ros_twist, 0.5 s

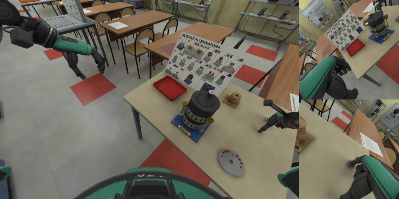R 355 -617 836, 1 -1 -100, 57 -82 1, 71, tips 15 -12 123, 15 105 123, 6 43 75, -10 40 66, -21 39 60. L 438 217 1111, -1 0 -100, -56 83 0, 52, tips 15 -14 124, 21 -80 125, 4 -80 125, -12 -81 122, -27 -82 109. Base. Head 0 48. Camera 103 0 1366, 63 0 -78, 0 -100 0

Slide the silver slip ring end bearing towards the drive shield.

right_twist: {linear: {x: 0.000, y: 0.000, z: 0.000}, angular: {x: 0.00, y: 0.00, z: 0.00}}
right_gripper: {position: 0.067}
right_thumb: {thumb_x: 0.000, thumb_y: 0.000, thumb_z: 0.000}
right_index: {index_x: 0.000, index_y: -0.012, index_z: 0.003}
right_middle: {middle_x: 0.000, middle_y: 0.000, middle_z: 0.000}
right_ring: {ring_x: 0.000, ring_y: 0.000, ring_z: 0.000}
right_little: {little_x: 0.000, little_y: 0.000, little_z: 0.000}
left_twist: {linear: {x: 0.000, y: 0.000, z: 0.000}, angular: {x: 0.00, y: 0.00, z: 0.00}}
left_gripper: {position: 0.052}
left_thumb: {thumb_x: 0.000, thumb_y: 0.000, thumb_z: 0.000}
left_index: {index_x: 0.000, index_y: 0.000, index_z: 0.000}
left_middle: {middle_x: 0.000, middle_y: 0.000, middle_z: 0.000}
left_ring: {ring_x: 0.000, ring_y: 0.000, ring_z: 0.000}
left_little: {little_x: 0.000, little_y: 0.000, little_z: 0.000}
cmd_vel: {linear: {x: 0.000, y: 0.000}, angular: {z: 0.000}}
head: {pan: 0.00, tilt: 0.00}
